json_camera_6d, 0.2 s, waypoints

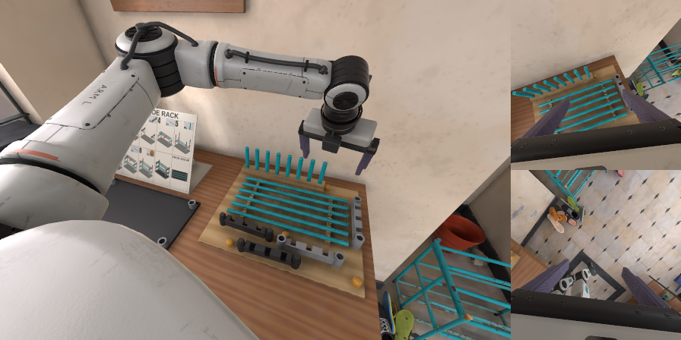R 470 350 60, 0 77 64, 26 62 -74, 128. L 203 -24 533, 25 41 88, 85 33 -40, 128. Base. Head 40 40. Camera 573, 0 -77 -64
{"right": {"position": [0.470, 0.350, 0.060], "rotation": [0.965, -0.168, 0.201, 0.262, 0.622, -0.738], "gripper": 0.128}, "left": {"position": [0.203, -0.024, 0.533], "rotation": [0.457, -0.847, 0.271, 0.854, 0.333, -0.399], "gripper": 0.128}, "base": [0.000, 0.000, 0.000], "head": [0.699, 0.696]}

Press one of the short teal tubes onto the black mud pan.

{"right": {"position": [0.470, 0.350, 0.060], "rotation": [0.965, -0.168, 0.201, 0.262, 0.622, -0.738], "gripper": 0.128}, "left": {"position": [0.206, -0.030, 0.539], "rotation": [0.458, -0.847, 0.270, 0.854, 0.334, -0.399], "gripper": 0.128}, "base": [0.000, 0.000, 0.000], "head": [0.696, 0.696]}
